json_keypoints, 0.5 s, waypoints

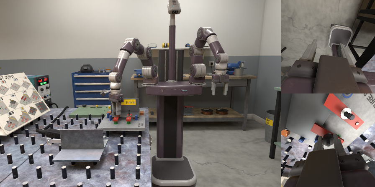R 408 -407 127, 0 0 -100, 72 70 0, 33. L 329 261 231, -1 0 -100, -3 -100 0, 65. Base. Camera 1570 -211 481, -98 -3 -19, -3 100 -2
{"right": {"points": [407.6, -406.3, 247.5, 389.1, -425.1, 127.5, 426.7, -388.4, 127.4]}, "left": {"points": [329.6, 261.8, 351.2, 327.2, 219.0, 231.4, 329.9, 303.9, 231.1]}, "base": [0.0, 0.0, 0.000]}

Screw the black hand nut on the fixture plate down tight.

{"right": {"points": [408.5, -406.4, 247.5, 388.8, -403.9, 127.3, 430.1, -408.4, 127.6]}, "left": {"points": [329.8, 262.0, 351.1, 327.4, 219.1, 231.3, 330.1, 304.0, 231.0]}, "base": [0.1, 0.0, 0.000]}
